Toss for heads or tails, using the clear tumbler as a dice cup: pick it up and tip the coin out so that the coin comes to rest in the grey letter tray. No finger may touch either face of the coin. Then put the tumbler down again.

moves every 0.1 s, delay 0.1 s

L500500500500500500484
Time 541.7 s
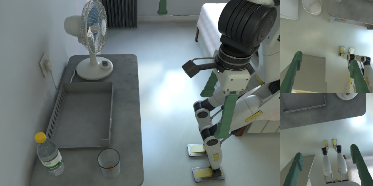C544 R517588454500600500496500600124e540502525 L545614343500600500496500600124e609519311

L492501500501501503500e502500500
L480502500502503507500e503499501
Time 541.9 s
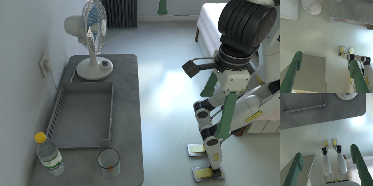C544 R517588454500600500496500600124e540502525 L545614343499600500497500600124e609519311

L469506500502506511500e502506495
L461512499503507515500e500521486
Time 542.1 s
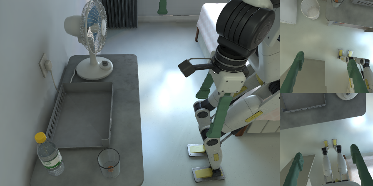C544 R517588454500600500496500600124e540502525 L540615343493600502500498600110e610518311

L456520498504507517500
L454525498504508518500
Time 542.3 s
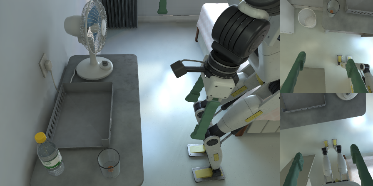C544 R517588454500600500496500600124e540502525 L531618343483598505506496600108e609522309

L455530498504508518500
L456533499504507518500
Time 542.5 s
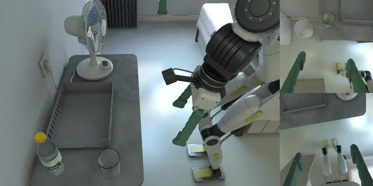C544 R517588454500600500496500600124e539502525 L521624342471595510513494599108e608531304

L458535500504507518500
L459537500503508517500e500553486
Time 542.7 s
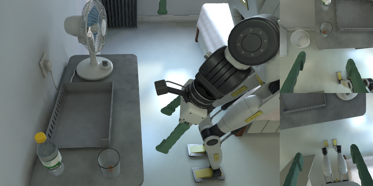C544 R517588454500600500496500600124e539502525 L512631342460590514519493598108e607543299

L461539501503508517500
L462540501504507518500
